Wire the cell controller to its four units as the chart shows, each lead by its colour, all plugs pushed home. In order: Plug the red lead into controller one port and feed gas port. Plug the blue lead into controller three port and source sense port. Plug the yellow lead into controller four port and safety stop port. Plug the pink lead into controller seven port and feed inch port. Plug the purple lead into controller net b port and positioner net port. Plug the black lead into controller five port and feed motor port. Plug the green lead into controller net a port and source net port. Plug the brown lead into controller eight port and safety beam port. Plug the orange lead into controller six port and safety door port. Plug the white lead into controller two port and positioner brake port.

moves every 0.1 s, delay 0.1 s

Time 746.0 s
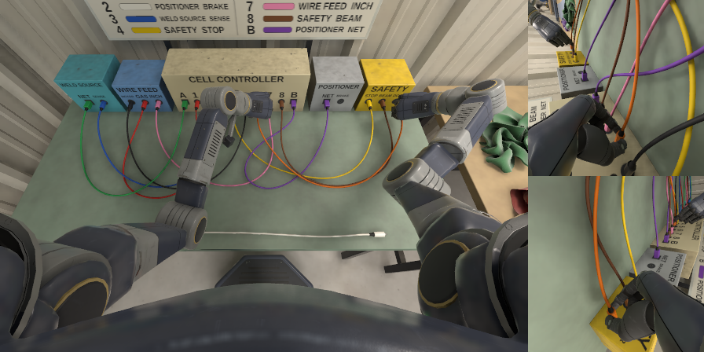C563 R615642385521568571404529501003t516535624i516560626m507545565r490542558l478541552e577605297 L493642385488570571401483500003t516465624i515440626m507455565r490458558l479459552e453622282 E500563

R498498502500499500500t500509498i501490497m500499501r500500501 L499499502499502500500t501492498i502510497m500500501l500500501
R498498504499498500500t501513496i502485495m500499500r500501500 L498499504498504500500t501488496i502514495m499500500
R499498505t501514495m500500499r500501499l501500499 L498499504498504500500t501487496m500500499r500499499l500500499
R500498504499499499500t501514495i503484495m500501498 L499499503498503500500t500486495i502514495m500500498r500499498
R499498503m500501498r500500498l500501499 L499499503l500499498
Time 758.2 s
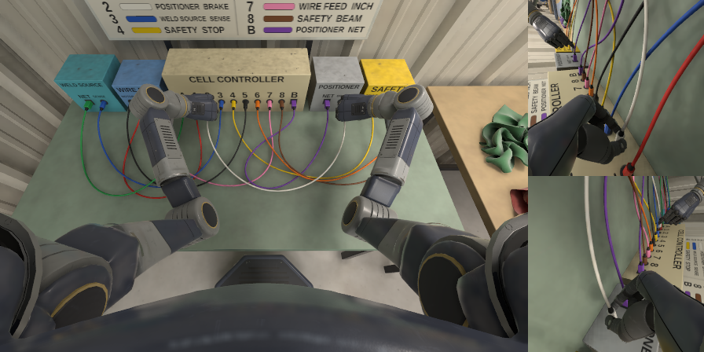C563 R567642384512570571402517500003t516535624i516559626m506545564r490543557l478542552e557621284 L452642384488570570401483500002t515465625i515440626m506455563r490457556l478458551e460620284 E500563

Rt501513496i502487496 Lt501487496i502514496
Rt500508498i501491498 Lt501491497i502510497
Rt500507498i501493498m500500501r500500501l500500501 Lt500492498i501508498r500501500
R500500500r500499501 Lm500500501r500501501l501501501
Rm500500502 L499500499m500500502
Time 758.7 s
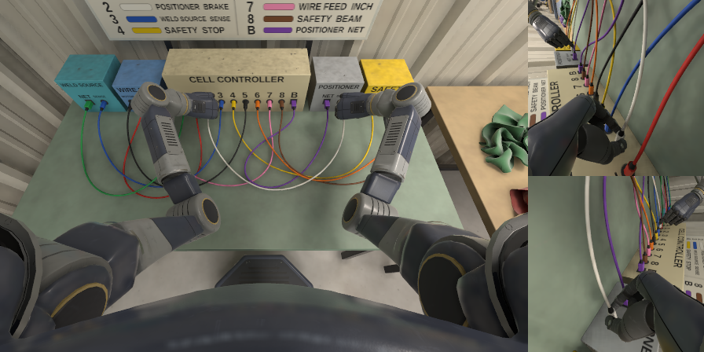C563 R567642385512569571402517500003t515534624i515560626m507545563r490543556l478542551e557621285 L452642385488570570401483500002t515465625i516440626m506455563r490457556l478458551e460620285 E500563

Rr500499501l501499501 Lr500500501l501501501
L499499498
hold
hold
hold
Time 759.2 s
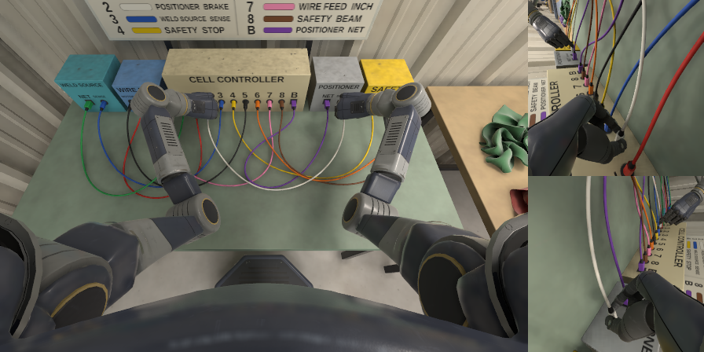C563 R567642385512569571402517500003t515534624i515560626m507545565r490542558l479541552e557621285 L452642385488570570401483500002t515465625i515440627m506455565r490458558l479459552e460620285 E500563

R499498502499499500500t501511497i502488497 L500499502499502500500t501488496i502513496
R499498504498497500500t501514496i502485495m500500499r499501499 L499499504498503500500t501485495i503516495m500500499
R500498505498497500500l500501499 L499499504498502500500r499500499l500499499
R500499504498498500500i503485495m500500498 L499499503499502500500i503516494m500500498
R500498503t501514495r500501499 L499498503
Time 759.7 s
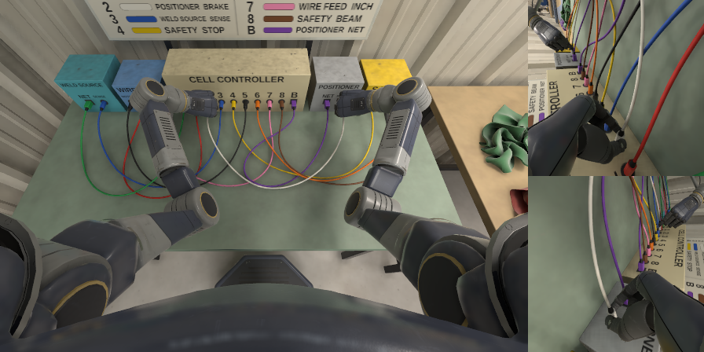C563 R567642387510571569402517496002t516535624i516559626m507545564r490543557l478541552e558619288 L452642387490572569402483503002t515464625i516440627m506455564r490458557l478459552e459618288 E500563

R500499502 L499499503
R500499503 L500500503
R500499503 L500499503
R500499504 L499499503
R500499505t501517494i502482493r500500499l500500499 L499499504t501484494i502517494r500499499
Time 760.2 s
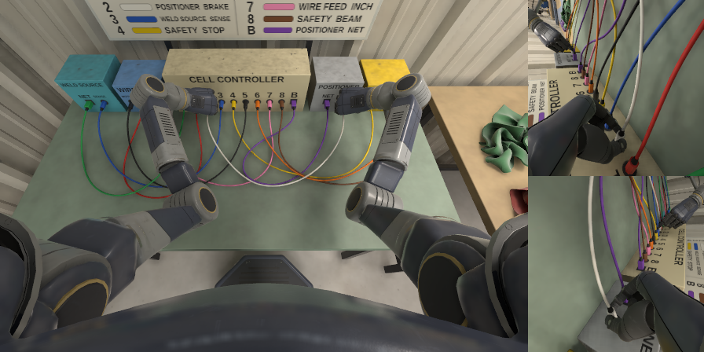C563 R567642389510572569402517496002t516535624i517559626m507545563r490543557l478542552e559617290 L452642389491572569402483504001t515464625i517440626m506455563r489458557l478458551e459617290 E500563

R500499505t501519493i503479492 L500500505t501481493i502519493
R500500506t501522491i503477490 L500500506t502478491i503522491
R500500507t501525490i503474489 L499499507t502476490i504525489
R500500507t501527488i501472486 L499499507t502474489i505528488
R500499508t501528488i502470486 L499500508t501472487i504530485
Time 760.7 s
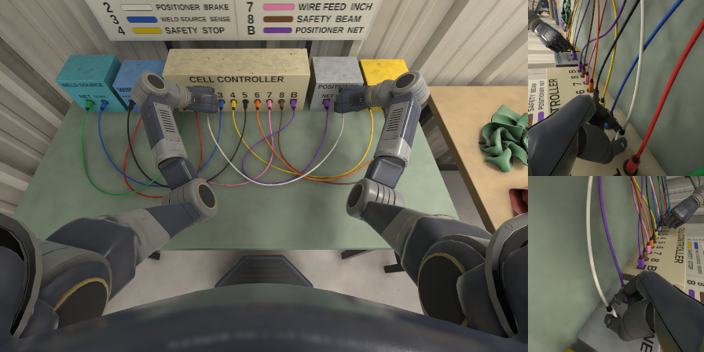C563 R566642391509572568402517496001t518536624i517559626m507545563r490543556l478542551e559616293 L452642391491572569402483505001t517463624i517440626m506455563r490457556l478458551e458616293 E500563

R501499509 L498500509i505530486
Rt501527488i506471486
R501499506 L498499505
hold
hold
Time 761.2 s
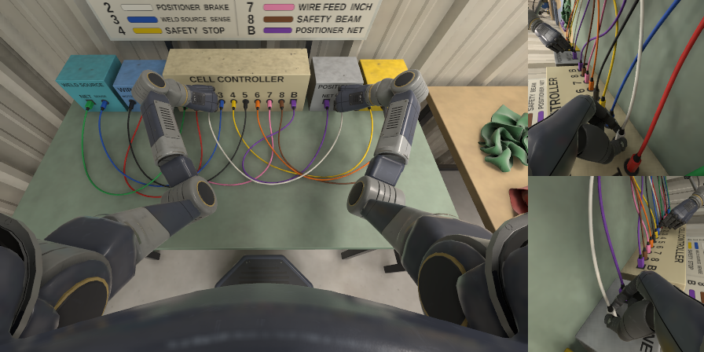C563 R566642392509573568402517495001t518536624i516559626m507545563r490543556l478542551e560615294 L452642392491572569402483505000t517463624i516440626m506455563r490457556l478458551e458615294 E500563

R501500503501500500500t500514495i503485495 L499500503t500486495i502516494
R502500500500500500500t499500500i500499500 L499500500500500500500t500501500i500501500
Rt500499500i500501500 Lt500501500i500499500
R501498499t500497500i499502500 L499498499t500502500i500497500
R500488490501501500500t500496500i499503499 L500488491t500503500i500497500
R500476479501502500500t499493500i499507499m500500502r500499502l500499501 L500477480501498500500t499508500i499494499m500500502r500501502l500501501
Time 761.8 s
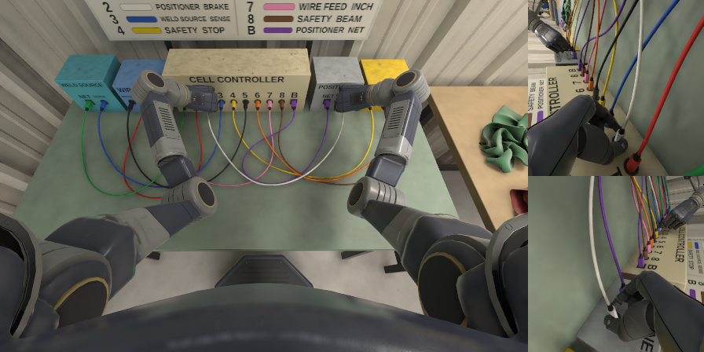C563 R567642391509573568402517495005t518534624i516562627m507545563r490543556l478542551e560615292 L452642391491572568402483505004t517465624i516437627m506455563r490457556l478458551e458615292 E500563

R500471468500506500500t499495500i500506499m500500504r500497503l501498505 L501471468501494501500t499507500i499496499m500503504r500500504l500500503
R500473460500511501500t498497500i500503500m500499504r500499505l501499504 L502472459501489501500t498504500i499498499m500501507r500501504l500501504e511515472
R499481454500514503500m499499507r500499503l501498504 L501480454502486498500m500500504
R499488450501515504500m499500504r500501505l501499504 L499489450502485496500m500500503r500503504l501503504
R499493448502514505500m500501504r500499505l500499504 L498495448502485495500i500501500m500500502r500502504l501502503
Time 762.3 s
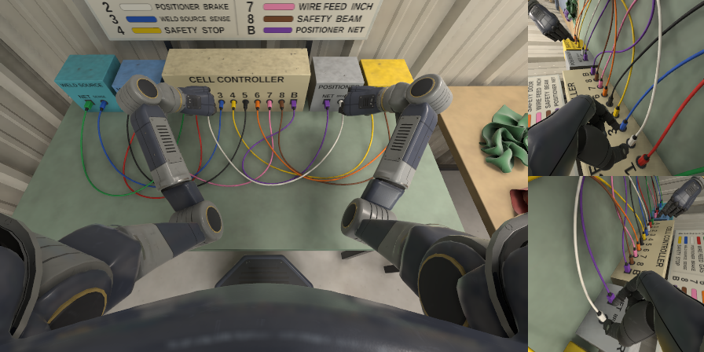C563 R567629373518572567402515510013t516528624i515568626m507544568r490541560l478540555e556623280 L452629373481571568402483490013t515472624i515433625m506457569r490458560l478459555e462623279 E500563

R499495448503514506500m500500502r500499505 L497497447503485495500m500500502r500501504l501501503
R499496449503514506500m500500502r500500502 L497497449504486495500m500500502
R499496452503513506500m500500502r500500501 L497497452504487495500m500500502r500500502l500500501
R500497461502511505500m500500502l501500501 L498497460504490496500m500500502l500500501
R500498470502508503500 L499498470503492497500m500500502
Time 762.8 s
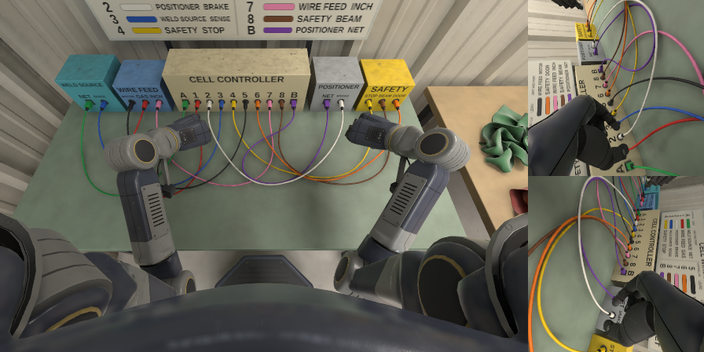C563 R567626345528571565407504537013t515527624i515567626m506544572r490541566l478539559e550631252 L450626346469569566407494463012t515472624i515433625m506458571r490460565l479461559e447631243 E500563

R500500484501504502500 L499500485m500499502
L500501496
hold
R500500500 L500500500
hold
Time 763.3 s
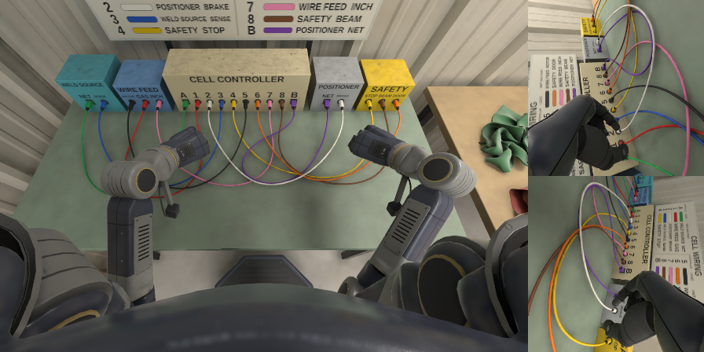C563 R567626338531571564410500544013t515527624i515567626m506544574r490540566l479539560e548631242 L450626338466568565410497456012t515472624i515433625m506457574r490460566l478461560e437629231 E500563

hold
hold
hold
hold
hold
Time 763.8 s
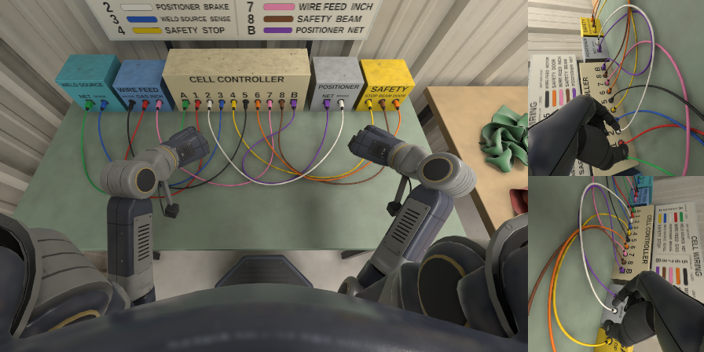C563 R567625337531571563410500543013t515527624i515567626m506544574r490540566l479539560e548631242 L450626338466568565410497456012t515472624i515433625m506457574r490460566l478461560e438629231 E500563

hold
hold
hold
hold
hold
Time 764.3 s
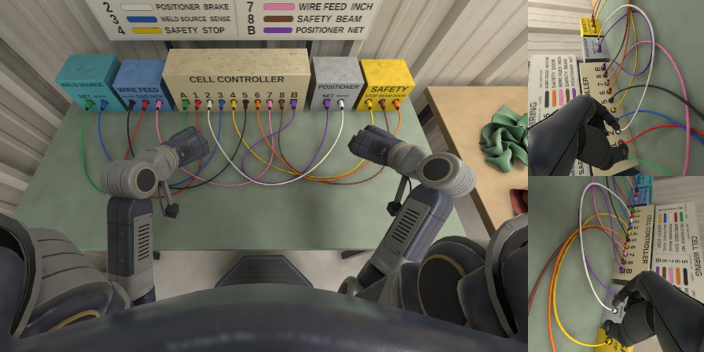C563 R567625337531571563410500543013t515527624i515567626m506544574r490540566l479539560e548631242 L450626338466568565410497456012t515472624i515433625m506457574r490460566l478461560e437629231 E500563

hold
hold
hold
hold
hold
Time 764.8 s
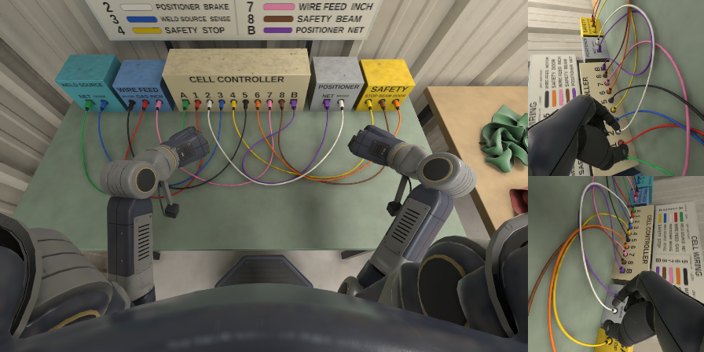C563 R567625337531571563410500543013t515527624i515567626m506544574r490540566l479539560e548631242 L450626338466568565410497456012t515472624i515433625m506457574r490460566l478461560e437629231 E500563

done
